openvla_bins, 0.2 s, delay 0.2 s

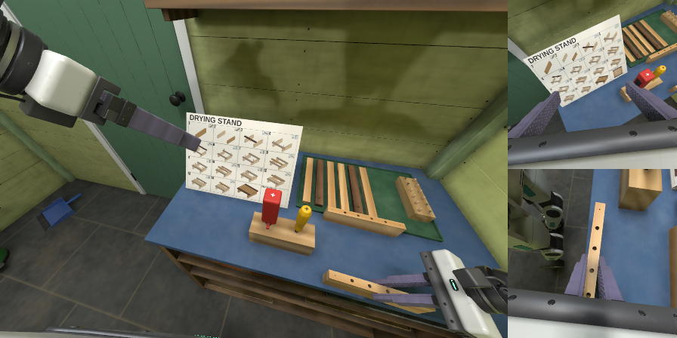R 309 300 418, -48 52 71, 28 -68 68, 19. L -162 -73 318, 37 17 91, 82 41 -41, 128. Base. Head 5 45. Camera 1357, 0 -71 -71

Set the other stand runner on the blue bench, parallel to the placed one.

128 128 128 128 128 128 64 128 128 128 128 128 128 255 128 128 128 128 128
